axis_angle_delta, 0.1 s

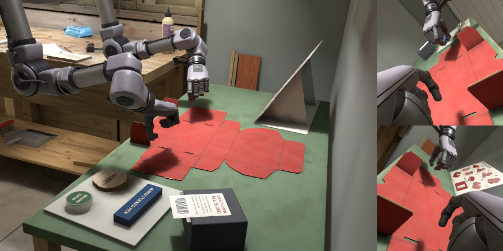R 494 -149 67, 14 19 -97, 27 94 22, 27, tips 15 18 108, 23 75 110, 5 43 74, -11 40 66, -27 38 59. L 486 149 68, 15 -18 -97, -31 92 -22, 27, tips 16 -17 109, 24 -76 109, 5 -43 74, -11 -40 66, -27 -38 60. Base. Camera 876 -1056 515, -29 87 -39, 94 34 5

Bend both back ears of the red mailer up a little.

right position: 4.8 -0.9 -1.4; rotation: -0.41 -0.91 -0.09 5.9; gripper: 2.7; thumb: 0.0 0.0 0.0; index: 0.0 0.0 0.0; middle: 0.0 0.0 -0.1; ring: 0.0 0.0 0.0; little: 0.0 0.0 0.0
left position: 4.8 1.2 -1.4; rotation: 0.46 -0.88 0.08 5.6; gripper: 2.7; thumb: 0.0 0.0 0.1; index: 0.0 0.1 0.0; middle: 0.0 0.0 0.0; ring: 0.0 0.0 0.0; little: 0.0 0.0 0.0
